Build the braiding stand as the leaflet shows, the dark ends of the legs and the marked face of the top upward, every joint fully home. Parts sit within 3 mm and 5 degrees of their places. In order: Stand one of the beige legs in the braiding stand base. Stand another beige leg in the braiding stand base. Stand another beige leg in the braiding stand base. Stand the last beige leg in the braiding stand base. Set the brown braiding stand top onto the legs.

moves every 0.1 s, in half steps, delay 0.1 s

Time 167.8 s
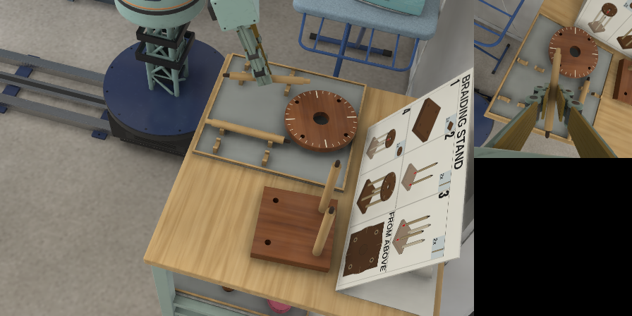C556 R524746470533592479502477403016e487553510

R497492452471474510500
R497492452473474510500
R497492452472474508500
R498492454472474508500
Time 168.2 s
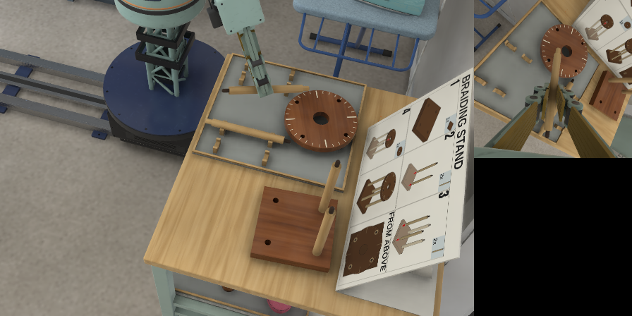C556 R524745461532590470521462410016e487554510

R499492452472474508500
R498490454473474508500
R496490454473476508500
R496492454472474508500
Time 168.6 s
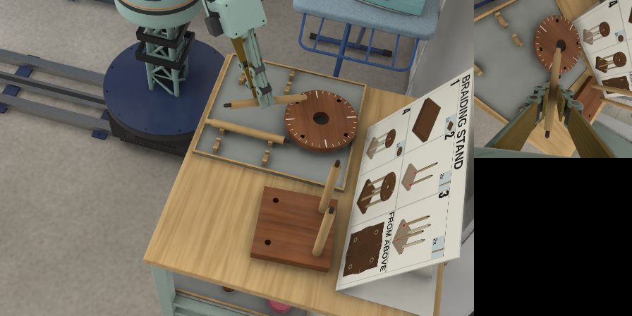C556 R523743451534585460541448425016e486555507

R498494454472474508500
R498492454472474508500
R498490454472474508500
R496492454473474508500
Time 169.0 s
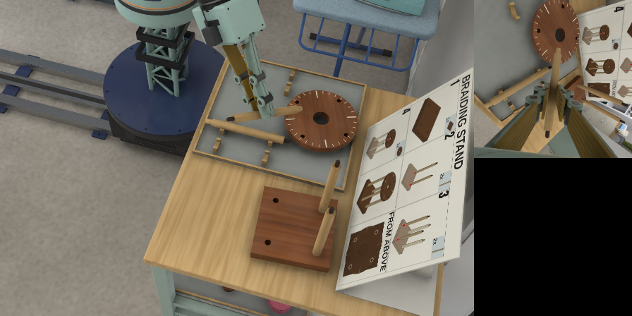C556 R523741442538579451558439446016e484559502

R498494454474474506500
R498492454474474506500
R498490454472474506500
R496492454472474506500
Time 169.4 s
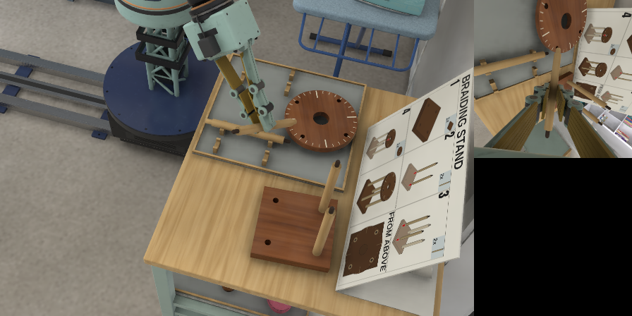C556 R522740432543571445570435471016e480563496

R496492454472474506500
R498492454474474506500
R498492456474474506500
R498492456474472506500
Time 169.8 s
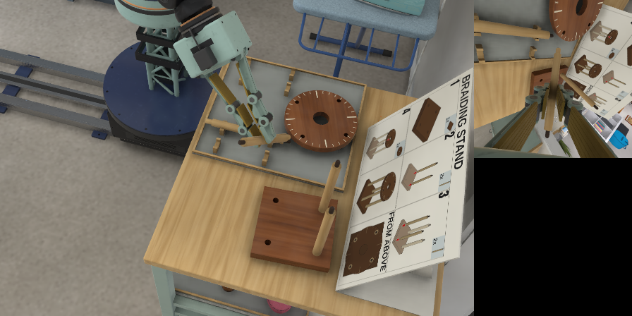C556 R522738421552562441578437502016e473569488

R496490454474472506500
R496492454474472506500
R496492454472474506500
R498490456472474506500
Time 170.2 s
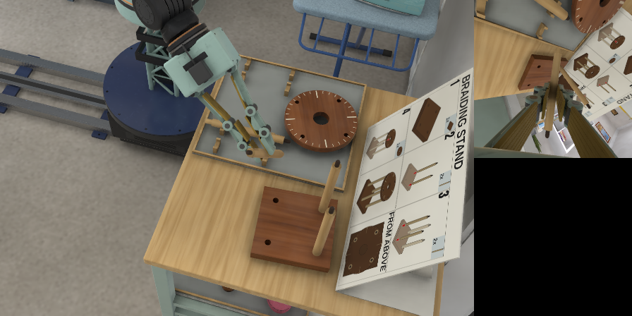C556 R521736412559556442579444526016e468573483

R498492456474474506500
R496492454473472508500
R496492454474472506500
R496492456474474506500
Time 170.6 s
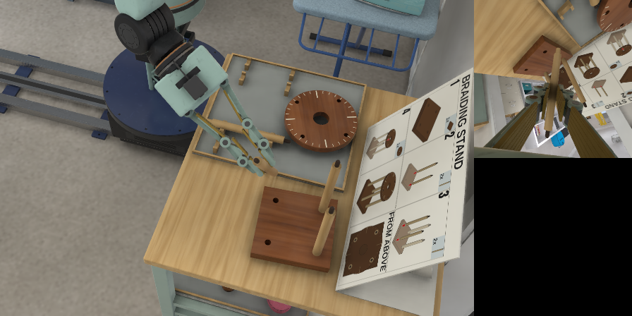C556 R521734403567548444574456551016e461579477

R498490456474474506500
R498492456473474508500
R496492454474474506500
R496490454474474506500
